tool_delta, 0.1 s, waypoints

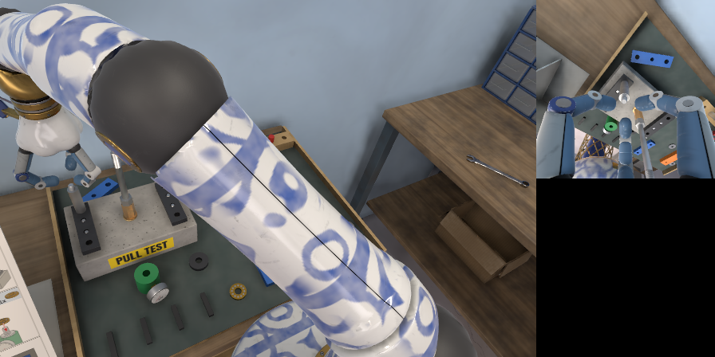R -288 503 436, 0 100 0, 78 0 62, 29, tips 0 -23 133, 20 11 132, -19 11 132. Base. Camera 1453, 8 73 68, 99 -11 0

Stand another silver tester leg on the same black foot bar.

R501514451501499500499t500500500i500500500m500500500
